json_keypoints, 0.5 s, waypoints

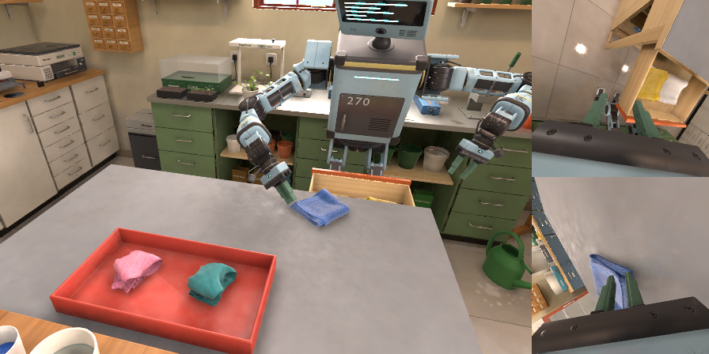R 598 -256 839, 34 66 -67, -31 -59 -74, 18. L 335 338 884, 13 -35 -93, 16 -92 36, 46. Base. Camera 1543 -145 1476, -85 -18 -50, -22 98 2
{"right": {"points": [556.2, -334.9, 919.4, 603.4, -244.9, 852.9, 591.7, -267.3, 824.9]}, "left": {"points": [319.6, 380.1, 995.5, 339.8, 308.3, 895.9, 329.6, 368.7, 872.0]}, "base": [0.0, 0.0, 0.000]}

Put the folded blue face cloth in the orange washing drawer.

{"right": {"points": [547.4, -341.7, 927.9, 594.3, -250.7, 861.5, 581.8, -277.9, 829.8]}, "left": {"points": [319.9, 380.1, 995.7, 340.0, 308.3, 896.1, 329.8, 368.8, 872.2]}, "base": [0.0, -0.1, 0.000]}
